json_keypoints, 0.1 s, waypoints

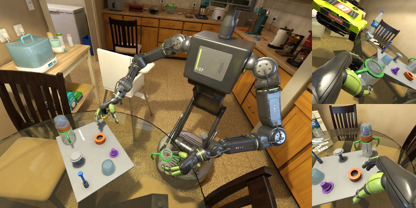R 537 -323 88, 45 47 -76, 72 -69 -1, 82, tips 15 -5 124, 24 92 126, 6 94 125, -10 40 66, -21 39 59. L 503 45 59, 24 -87 -42, -97 -26 0, 53, tips 15 -13 124, 21 -81 125, 4 -81 125, -12 -78 121, -28 -76 109. Base. Camera 855 182 693, -65 -42 -64, -60 80 8
{"right": {"points": [483.2, -380.0, 179.0, 500.2, -287.5, 88.6, 573.8, -358.5, 87.6], "thumb": [15.0, -4.5, 124.1], "index": [24.0, 91.9, 125.7], "middle": [6.1, 93.6, 125.4], "ring": [-9.5, 40.0, 65.5], "little": [-20.9, 39.2, 59.3]}, "left": {"points": [475.1, 149.6, 110.2, 468.0, 35.2, 59.2, 538.6, 54.1, 59.5], "thumb": [15.5, -12.8, 124.3], "index": [21.2, -81.0, 125.2], "middle": [4.1, -80.9, 124.9], "ring": [-12.2, -78.3, 121.3], "little": [-27.7, -76.3, 109.3]}, "base": [0.0, 0.0, 0.000]}

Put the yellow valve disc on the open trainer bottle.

{"right": {"points": [480.6, -394.1, 185.9, 488.8, -311.2, 85.9, 561.1, -381.4, 84.5], "thumb": [14.9, -1.1, 124.9], "index": [23.9, 93.9, 125.6], "middle": [6.1, 93.5, 125.5], "ring": [-9.5, 39.9, 64.9], "little": [-21.6, 39.2, 59.6]}, "left": {"points": [475.8, 149.6, 109.7, 475.2, 37.1, 59.0, 531.5, 51.8, 58.9], "thumb": [15.4, -38.7, 119.4], "index": [20.6, -67.6, 123.4], "middle": [4.6, -73.4, 123.3], "ring": [-12.6, -76.3, 120.9], "little": [-27.5, -77.5, 109.3]}, "base": [-0.2, 0.3, 0.000]}
